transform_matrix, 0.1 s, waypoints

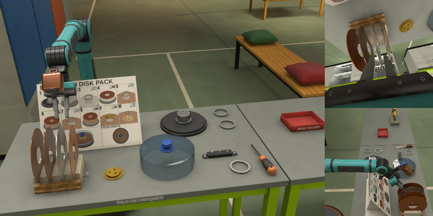R 779 201 225, 54 17 -82, -30 95 0, 26. Base. Camera 1765 792 814, -86 -18 -47, -19 98 -3
matrix: -0.784 -0.301 0.543 0.779 -0.246 0.954 0.174 0.201 -0.570 0.003 -0.821 0.225; gripper: 0.026
base: 0.000 0.000 0.000

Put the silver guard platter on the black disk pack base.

matrix: -0.786 -0.301 0.540 0.801 -0.246 0.954 0.175 0.201 -0.567 0.005 -0.824 0.197
